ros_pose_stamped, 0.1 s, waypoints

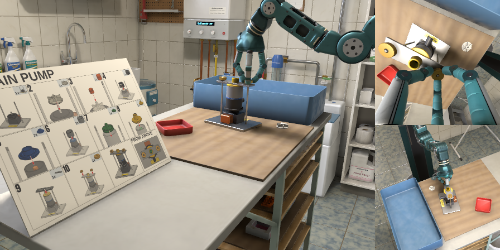R 602 163 177, 0 0 -100, -100 -5 0, 23, tips 0 -19 152, 17 10 152, -18 10 152. Base. Camera -91 1160 371, 67 -68 -29, -71 -70 2
pose: {position: {x: 0.6023, y: 0.1625, z: 0.1771}, orientation: {x: 0.723, y: -0.691, z: 0.000, w: 0.003}}
gripper: {position: 0.0229}
thumb: {thumb_x: 0.0000, thumb_y: -0.0187, thumb_z: 0.1519}
index: {index_x: 0.0174, index_y: 0.0100, index_z: 0.1519}
middle: {middle_x: -0.0178, middle_y: 0.0103, middle_z: 0.1522}
base: {forward: 0.0000, left: 0.0000, turn_left: 0.000}

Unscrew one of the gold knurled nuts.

pose: {position: {x: 0.6017, y: 0.1618, z: 0.1770}, orientation: {x: 0.742, y: -0.671, z: -0.001, w: 0.001}}
gripper: {position: 0.0091}
thumb: {thumb_x: 0.0000, thumb_y: -0.0181, thumb_z: 0.1513}
index: {index_x: 0.0162, index_y: 0.0089, index_z: 0.1512}
middle: {middle_x: -0.0166, middle_y: 0.0092, middle_z: 0.1515}
base: {forward: 0.0001, left: 0.0000, turn_left: 0.000}
